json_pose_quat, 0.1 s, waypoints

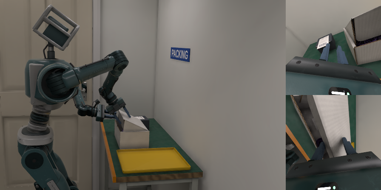R 441 29 145, 55 -7 -83, 83 -11 55, 57. L 427 222 121, 98 -7 -18, -17 -79 -59, 24. Base. Camera -26 -1606 594, 33 93 -17, 94 -33 3
{"right": {"position": [0.441, 0.029, 0.145], "rotation": [0.216, 0.721, 0.630, 0.190], "gripper": 0.057}, "left": {"position": [0.427, 0.222, 0.121], "rotation": [0.179, -0.721, 0.268, -0.613], "gripper": 0.024}, "base": [0.000, 0.000, 0.000]}

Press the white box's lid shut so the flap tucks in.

{"right": {"position": [0.434, 0.030, 0.137], "rotation": [0.165, 0.732, 0.645, 0.145], "gripper": 0.060}, "left": {"position": [0.443, 0.238, 0.111], "rotation": [0.231, -0.693, 0.316, -0.605]}}
